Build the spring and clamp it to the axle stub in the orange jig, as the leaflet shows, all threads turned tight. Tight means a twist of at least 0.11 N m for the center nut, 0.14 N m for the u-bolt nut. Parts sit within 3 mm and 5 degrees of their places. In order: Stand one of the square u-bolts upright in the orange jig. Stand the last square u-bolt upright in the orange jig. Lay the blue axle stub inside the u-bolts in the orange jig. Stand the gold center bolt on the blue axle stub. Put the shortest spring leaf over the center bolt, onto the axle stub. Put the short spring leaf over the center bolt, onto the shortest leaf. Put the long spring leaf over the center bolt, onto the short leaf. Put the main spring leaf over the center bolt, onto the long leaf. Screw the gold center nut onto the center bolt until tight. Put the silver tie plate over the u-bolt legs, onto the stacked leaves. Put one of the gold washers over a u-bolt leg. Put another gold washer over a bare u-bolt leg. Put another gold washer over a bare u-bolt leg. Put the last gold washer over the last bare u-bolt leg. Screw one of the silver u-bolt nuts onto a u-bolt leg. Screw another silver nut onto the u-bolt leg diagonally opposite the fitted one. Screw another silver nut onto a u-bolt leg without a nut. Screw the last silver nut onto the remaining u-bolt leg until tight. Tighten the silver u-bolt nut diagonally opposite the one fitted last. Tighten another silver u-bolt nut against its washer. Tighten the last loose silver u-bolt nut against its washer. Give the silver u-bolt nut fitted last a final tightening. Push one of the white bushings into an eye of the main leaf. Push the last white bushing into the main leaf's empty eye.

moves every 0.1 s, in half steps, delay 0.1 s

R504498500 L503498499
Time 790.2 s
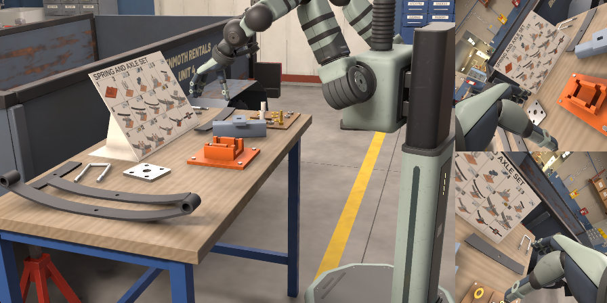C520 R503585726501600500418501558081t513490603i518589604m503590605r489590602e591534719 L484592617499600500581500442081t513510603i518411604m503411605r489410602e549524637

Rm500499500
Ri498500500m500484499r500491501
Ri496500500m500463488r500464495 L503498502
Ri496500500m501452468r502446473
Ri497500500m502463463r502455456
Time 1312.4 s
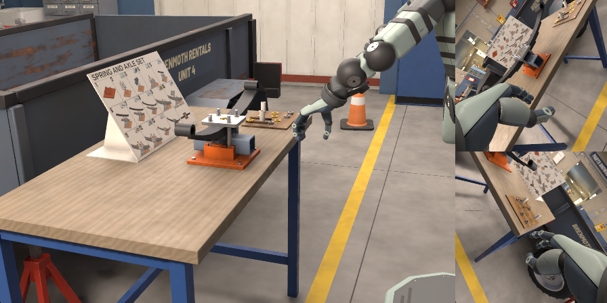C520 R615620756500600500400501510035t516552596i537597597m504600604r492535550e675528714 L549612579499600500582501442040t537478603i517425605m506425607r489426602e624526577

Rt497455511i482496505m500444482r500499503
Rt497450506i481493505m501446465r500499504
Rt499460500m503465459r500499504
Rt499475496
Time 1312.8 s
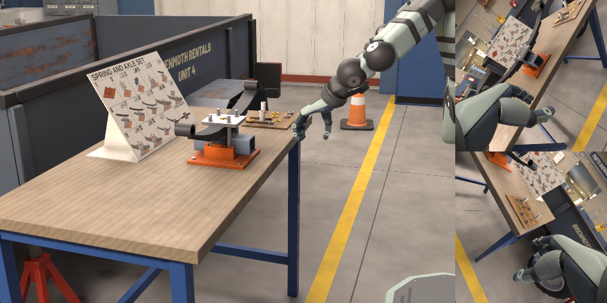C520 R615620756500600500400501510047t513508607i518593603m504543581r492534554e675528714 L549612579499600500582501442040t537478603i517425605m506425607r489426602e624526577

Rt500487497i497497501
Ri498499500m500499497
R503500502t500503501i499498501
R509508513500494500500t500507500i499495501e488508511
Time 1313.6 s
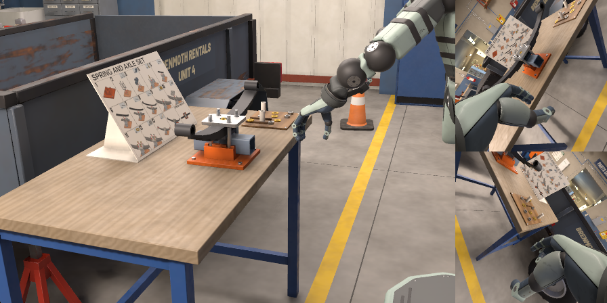C520 R617623761500600500400500502044t513502601i513580604m505537562r492534555e671531720 L549612579499600500582501442040t537478603i517425605m506425607r489426602e624526577

R540554583499466502500t500509494i500490490
R541554581499466502500t500503497i501491494
R538550577500466500500t500503499i500497498
R532544566502470501500t500503500i500497500
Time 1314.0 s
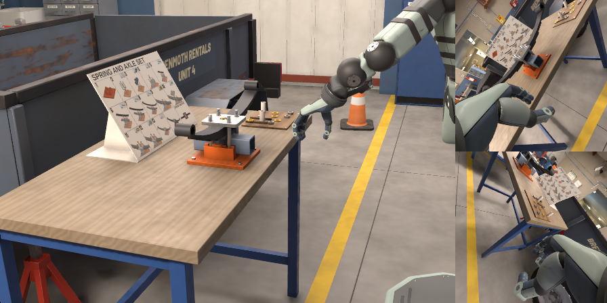C520 R626636780499600498403499474026t513512591i513566592m505537562r492534555e673546740 L549611579499600500582501442040t537478603i517425605m506425607r489426602e624527577

R525534554502476501500t500502500i500498500
R517522537500484500500t500506499i501493498m500500498r500500499 L502500497
R512514522500490500500t500501500i500499500m500499500r499500500
R508506510t500502499i500496499m500500499
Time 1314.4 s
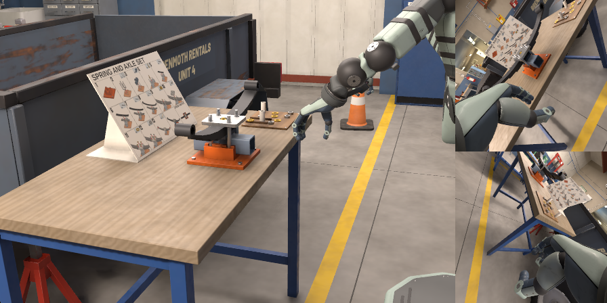C520 R630643791499600497409498459020t513516590i514562591m505537562r492534555e678562752 L550611579499600500582501442040t537478603i517425605m506425607r489426602e624527577

Rt501498501i500503501m500500501r500500501
hold
hold
Rt500499500
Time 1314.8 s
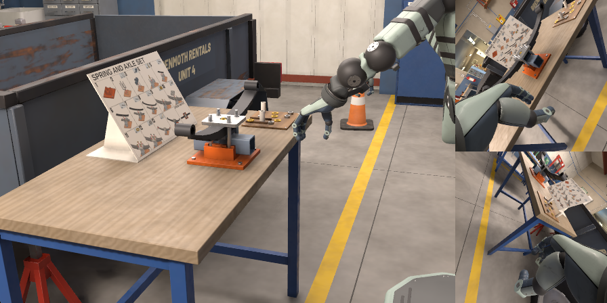C520 R631643792499600498409498458022t514515591i514563591m505537562r492534556e679565753 L550611579499600500582501442040t537478603i517425605m506425607r489426602e624527577

R499496497 L501498498
R499486497e500488500 L501490498e497490501
R501470498e500472500 L501472498e497472501
R502456497e500460500 L502458497e499458502
R502450497e498456499 L502452497e502456501
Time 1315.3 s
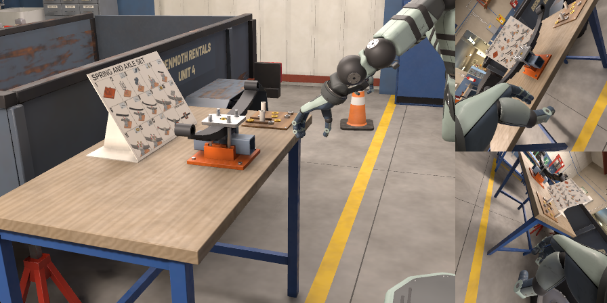C520 R631640792499600498409498458023t514515591i514564592m505537562r492534556e679562753 L549609579499600500582501442040t537478603i517425605m506425607r489426602e624524577

R502450497e498456499 L501452498e502458501
R501458498e499462502 L501460498e497460501
R501474498e498474503 L501476498e493470500
hold
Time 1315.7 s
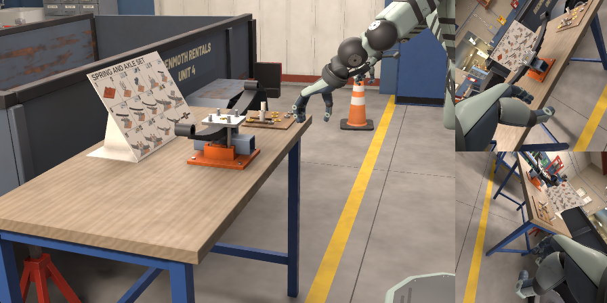C520 R631631792499600498409498458023t514515591i514564592m505537562r492534556e679552753 L550600579499600500582501442040t537478603i517425605m506425607r489426602e625515577

hold
hold
hold
hold
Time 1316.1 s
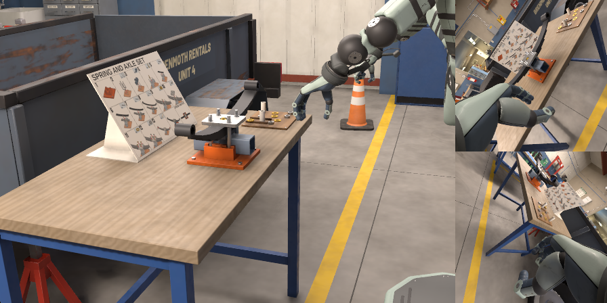C520 R631630792499600498409498458023t514515591i514564592m505537562r492534556e679551753 L550598579499600500582501442040t537478603i517425605m506425607r489426602e624513577

B502501503
B508504514
B516509528
B524513543
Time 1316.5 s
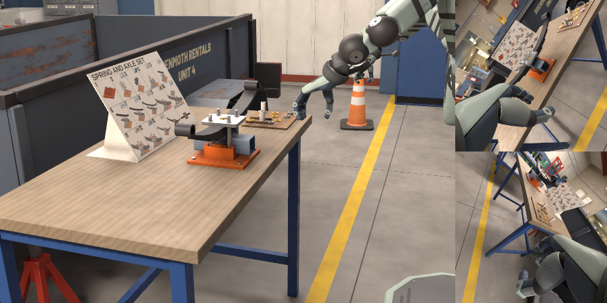C520 R628630791498600498410497457023t514515591i514564592m505537562r492534556e676551753 L550597577499600500583501444040t537478603i517425605m506425607r489426602e623513576

B531517555
R496498495 B536520565
B539523571
B540524574
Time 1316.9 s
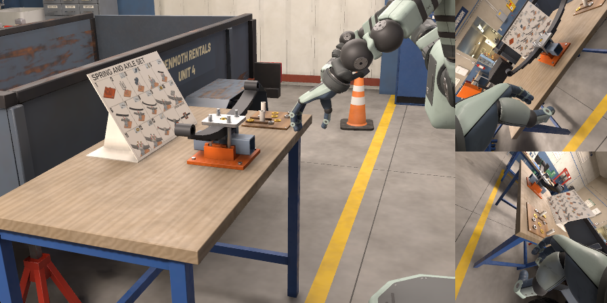C520 R595630781499600497416498446023t514515591i514564592m505537562r492534556e643551747 L545598558499600500589501455040t537478603i517425605m506425607r489426602e618513565

B540524573
B538522569
B534519562
B529516552
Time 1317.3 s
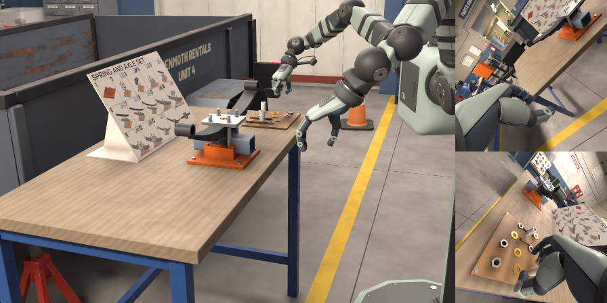C520 R540630750500600497432498427023t514515591i514564592m505537562r492534556e600551732 L545598522499600500597501477040t537478603i517425605m506425607r489426602e615513548

B522512539
B514508525
B505503511
hold
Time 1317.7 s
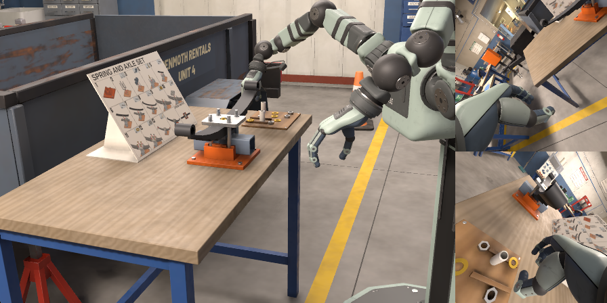C520 R515630729500600498441498419023t514515591i514564592m505537562r492534556e577551719 L548598503499600500599501489040t537478603i517425605m506425607r489426602e615513538

hold
hold
hold
hold
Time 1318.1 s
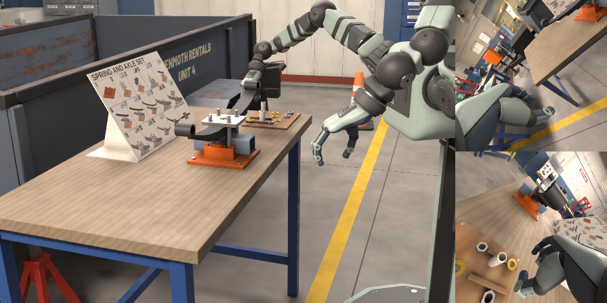C520 R516630729500600497441498419023t514515591i514564592m505537562r492534556e576551718 L549597504499600500599501490040t537478603i517425605m506425607r489426602e615513538

hold
hold
hold
hold
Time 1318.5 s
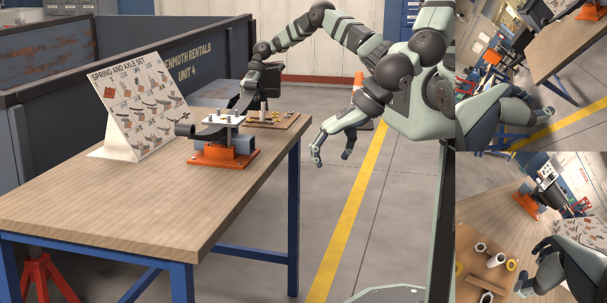C520 R515630729500600497441498419023t514515591i514564592m505537562r492534556e576551718 L549598503499600500599501490040t537478603i517425605m506425607r489426602e615513538

hold
R500510496
R498524492
R498534489
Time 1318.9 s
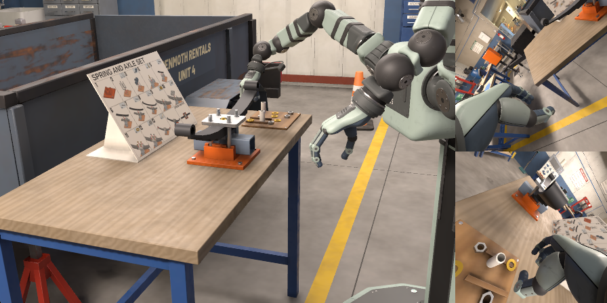C520 R515630729500600497441498419023t514515591i514564592m505537562r492534556e576551718 L549598503499600500599501490040t537478603i517425605m506425607r489426602e615513538

R498536489
R500530493
R502518497
R501508498
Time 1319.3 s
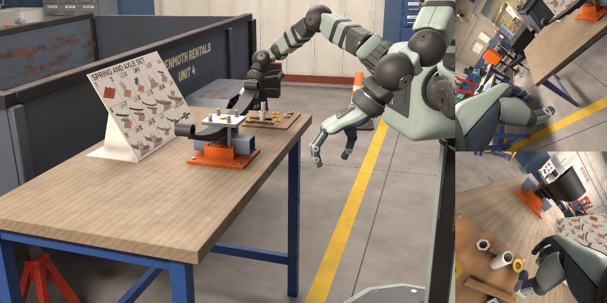C520 R514638727500600497441498419023t514515591i514564592m505537562r492534556e573555718 L549598503499600500599501490040t537478603i517425605m506425607r489426602e615513538

R501502498
hold
hold
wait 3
R503508499502498501500
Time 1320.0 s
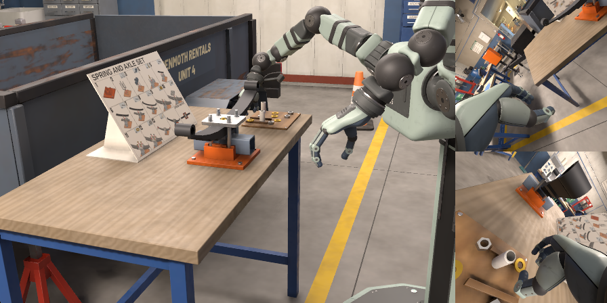C520 R514639727500600497441498419023t514515591i514564592m505537562r492534556e573556718 L549598503499600500599501490040t537478603i517425605m506425607r489426602e615513538

R504516500
R504522500
R503520499
R502516497
